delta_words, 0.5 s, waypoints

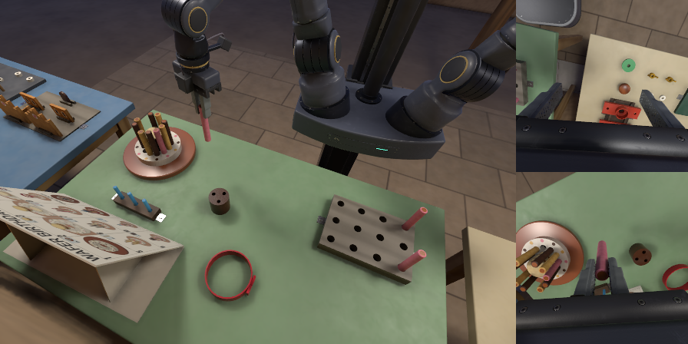R -130 414 531, 1 100 0, 76 -1 -65, 17. L 719 395 290, 0 100 0, 96 0 -28, 110. Base. Camera 659, 2 78 62, 100 -3 0

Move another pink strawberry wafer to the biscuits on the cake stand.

R left 175 up 26 away 88 cw 6 close 3 L right 0 tipaway 0 B500500500
